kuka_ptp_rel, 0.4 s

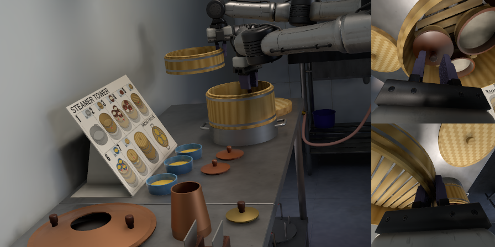R joints 86 38 -72 50 77 -100 -101, 674 -418 253, 0 0 -100, -93 -36 0, 13. L joints 83 -18 -88 54 82 -90 47, 516 -210 172, 0 0 -100, 42 91 0, 30. Torso joints 292. Base. Camera 26 1503 557, 39 -88 -27, -92 -36 -13

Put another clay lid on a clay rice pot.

R: PTP_REL {A1 -0.08, A2 0.12, A3 0.03, A4 0.33, A5 0.06, A6 -0.04, A7 0.20}
R: GRIP(0.0)
L: PTP_REL {A1 2.74, A2 9.85, A3 3.04, A4 13.60, A5 1.81, A6 -4.35, A7 5.80}
L: GRIP(31.9)
